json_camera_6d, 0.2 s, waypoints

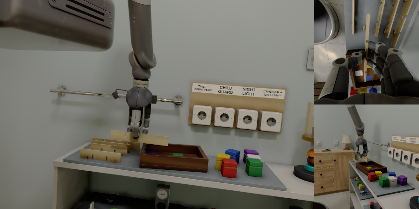R -79 107 947, -10 97 21, 9 -20 97, 0, tips 0 -12 175, 30 10 177, 0 10 178, -30 10 178. Camera 323, 7 -99 -9
{"arm": {"position": [-0.079, 0.107, 0.947], "rotation": [-0.991, -0.115, 0.072, 0.094, -0.202, 0.975], "gripper": 0.000, "thumb": [0.000, -0.012, 0.175], "index": [0.030, 0.010, 0.177], "middle": [0.000, 0.010, 0.178], "ring": [-0.030, 0.010, 0.178]}}

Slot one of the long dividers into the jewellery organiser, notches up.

{"arm": {"position": [-0.019, 0.112, 0.939], "rotation": [-0.992, -0.119, 0.036, 0.061, -0.215, 0.975], "gripper": 0.000, "thumb": [0.000, 0.010, 0.163], "index": [0.030, -0.003, 0.172], "middle": [0.000, -0.002, 0.172], "ring": [-0.030, -0.003, 0.172]}}
